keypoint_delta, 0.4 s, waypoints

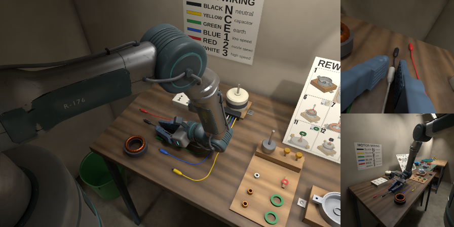R -89 713 624, -76 35 55, 57 -6 82, 16. Camera 1557, -6 72 69, 100 8 0

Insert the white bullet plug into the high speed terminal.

R499498500500501500500501500
